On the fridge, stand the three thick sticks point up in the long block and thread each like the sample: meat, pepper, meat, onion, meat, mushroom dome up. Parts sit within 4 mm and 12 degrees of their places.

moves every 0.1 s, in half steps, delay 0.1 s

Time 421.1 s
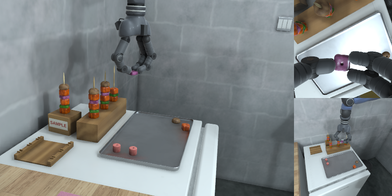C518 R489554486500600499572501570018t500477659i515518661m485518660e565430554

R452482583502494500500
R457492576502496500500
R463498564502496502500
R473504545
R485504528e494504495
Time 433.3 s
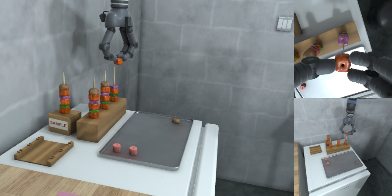C518 R476551510500600500563500578018t500478658i515519660m485518660e568439562

R496498504
R494498503
R494498503
R496498504
R496498504
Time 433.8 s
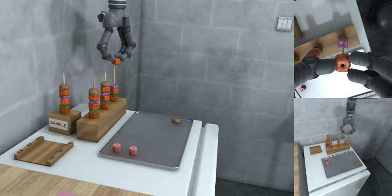C518 R474551512500600500563500578018t500478658i515519660m485518660e567439562

R498500502
R500504498
R500506498
R502506498
R502506496
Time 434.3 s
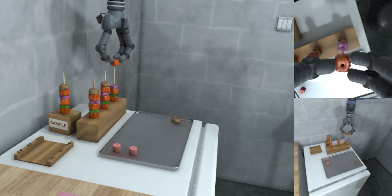C518 R473553513500600500563500578018t500478658i515519660m485518660e566440562

R502506496
hold
hold
hold
R502508498
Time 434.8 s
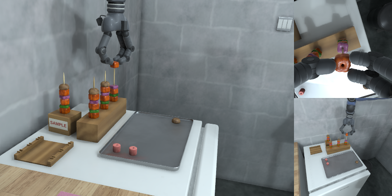C518 R473554513500600500563500578018t500478658i515519660m485518660e566441562

R502526498
R500544498
R500556498
R502556498
R502544496
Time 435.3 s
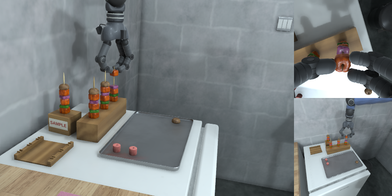C518 R473564513500600500563500578018t500478658i515519660m485518660e564446562

R504526496
R504508498
hold
hold
R500496496t500502499i500498499m500498499
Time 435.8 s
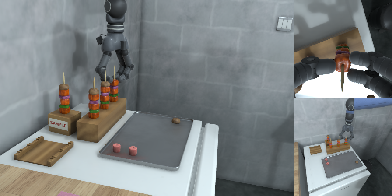C518 R473571513500600500563500578018t500478658i515519660m485518660e563450563

R500494496t500500501i500499500m500499500
Rt500498500i500502500m500502500
R502492498t500497500i500503500m500503500
R502478498t500495500i500505500m500505500
R502462498t500494500i500508500m500508500
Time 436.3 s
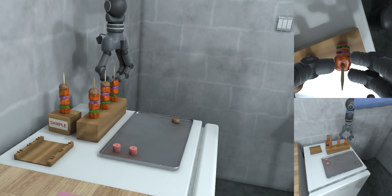C518 R473571513500600500563500578021t500476659i515520660m485519660e563450563

R502444498t500496500i500506500
R504434498
R506440497500502500500e509472495
R513456495500506500500
R531478493500514498500
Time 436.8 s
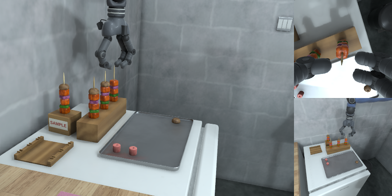C518 R473556513499600500564501577034t500471659i515527660m485527660e567442563

R553496492500524498500
R574516488500536500500
R586528485500546500500
R590538486500556500500e533532544
R590544484500562500500e532534540
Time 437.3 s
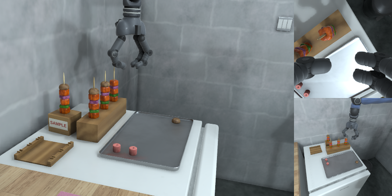C518 R489558511500600500582500557034t500471659i515527660m485527660e574446572

R590548484498564498500e532538540
R588552486498564498500
R586554485500560498500
R584558485500556498500
R582560487498548500500e525544529
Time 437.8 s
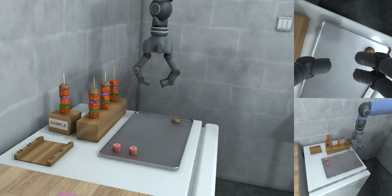C518 R513572507500600500600500500034t500471659i515527660m485527660e582455582

R576562486498536500500e521540525
R564564489500518500500
R547562491500506498500
R525548495
R510534497
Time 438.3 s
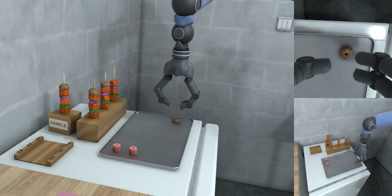C518 R531591504500600500596500472034t500471659i515527660m485527660e586466587

R502516498
R502504498
hold
hold
R500508496
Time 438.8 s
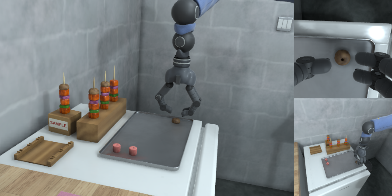C518 R532596504500600500596500472034t500471659i515527660m485527660e585469587

R499520494
R499526494e492512497
R500528496e496512500
R502524498
R502516496
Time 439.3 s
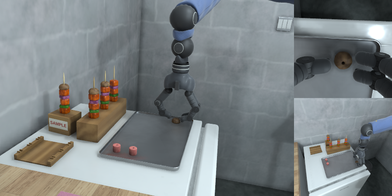C518 R532602504501600500596499472034t500471659i515527660m485527660e583471586

R502506496
hold
Rt500501500
hold
Rt500506500i500496500m500496500
R500498498i500495500m500495500
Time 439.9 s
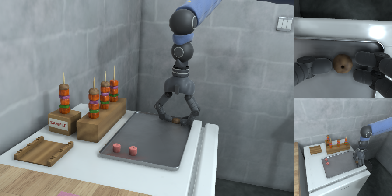C518 R532604503501600500596499472033t500472659i515527660m485527660e582473586

Ri500495500m500495500
Rt500503500i500495500m500495500
Ri500495500m500495500
Rt500502500i500495500m500495500
Rt500498500i500500499m500495500
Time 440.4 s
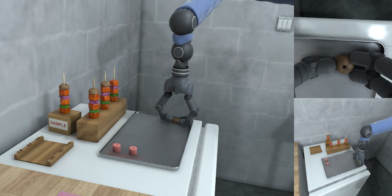C518 R532604503500600500596500472020t500477659i515520660m485519660e582473586

Ri500501500m500495500
Rt500501499i500498499m500500499
Rt500504498i500496499m500500499
R502496498
R502484498t500503499i500498499
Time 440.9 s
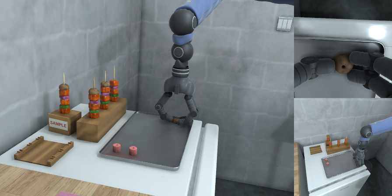C518 R532604503500600500596500472018t500477658i515519660m485517660e582473586

R500466498
R498446498i500497499m500498499
R492430499t500503499e515464506
R478418502500508500500t500504499i500496498m500497499e512458501
R464412502500516500500e505462494
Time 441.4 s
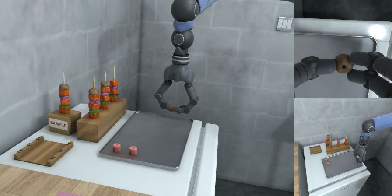C518 R530591504500600499596500472018t500478658i515519660m485517660e585467587

R449416502500524498500i500495498m500497499e497462490
R439420503500532498500e488460481
R433424505502536500500t500505499i500494498m500496499e483440470
R427430506502538500500t500505498e479440468
R423434505502538500500e475462469
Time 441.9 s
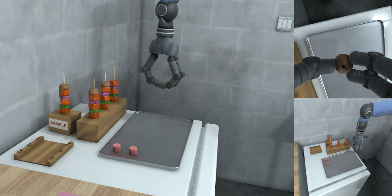C518 R514570506500600499584500446016t500479659i515518660m485517660e583454582

R421442505502540500500e472460463
R417448507502540500500e469450454
R413452506502538502500e465464456
R409460506500534502500e460486459
R409472508500532502500e455498457
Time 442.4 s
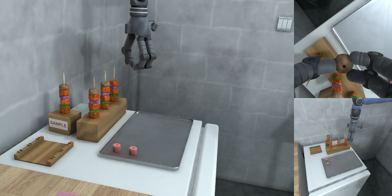C518 R490555508500600500558499419016t500479658i515518660m485516660e575441571

R417484507502524502500
R427494506502518502500
R445500504
R464504502502502502500
R484502498
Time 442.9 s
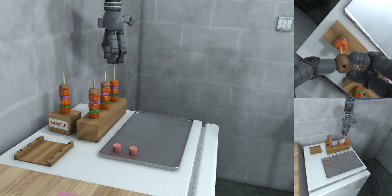C518 R470553510501600499544499410016t500479658i515518660m485516660e564441560

R498498498
hold
hold
hold
R504498498
R510498501
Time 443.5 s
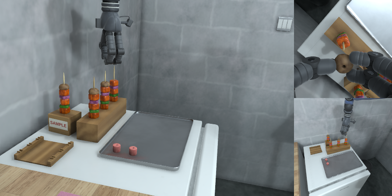C518 R468554510500600500544500410016t500479658i515518660m485516660e562442559

R512498503
R510498503
R510498503
R510498501
R512498501
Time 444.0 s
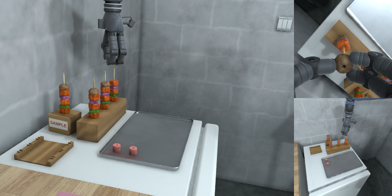C518 R470554512500600500544500410016t500479658i515518660m485516660e564442561

R510498501
R506500501t500504498i500494496
R504504498
R502506496
R502506498
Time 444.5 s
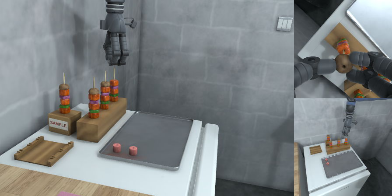C518 R472555512500600500544500410016t500479658i515518660m485516660e565443562

R502506498
R502506498e494504495
hold
R502498496
hold
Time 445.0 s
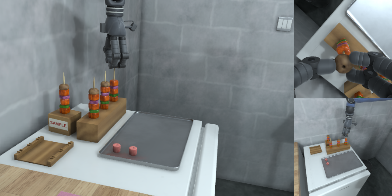C518 R472557513500600500544500410016t500479658i515518660m485516660e565443562

hold
R502500498t500505498i500495498m500497498
R504510498
R504524498
R504534498
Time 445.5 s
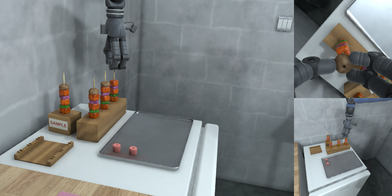C518 R472559512500600500544500410016t500479658i515518660m485516660e565444562

R506540501
R504534498
R504524498
R502510496
hold
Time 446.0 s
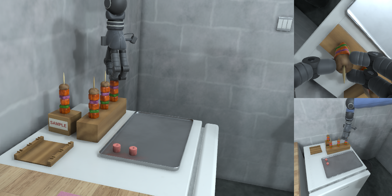C518 R473569513500600500544500410016t500479658i515518660m485516660e563449563

R502496498
hold
Rt500504498i500496498
Rt500502499i500498499m500499499
R502494496t500499500i500501500m500501500
Rt500498500i500502500m500502500
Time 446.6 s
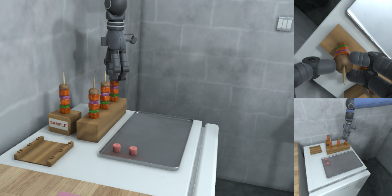C518 R473569513500600500544500410016t500479658i515518660m485516660e563450563

R502494498t500497500i500503500m500503500
R502484498t500496500i500504500m500504500
R502466498t500491500i500509500m500511500
R502442498t500490501i500511500m500513500
R504422496e509464493
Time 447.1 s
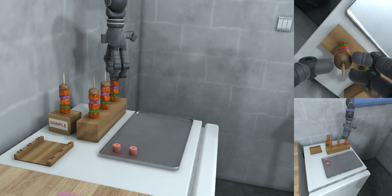C518 R473565513500600500544500410027t500473659i515523660m485522660e564448563

R517410496t500497500e518456498
R535408494e527458507
R557418492e538466518
R574428490e547470527
R581446491e551464526
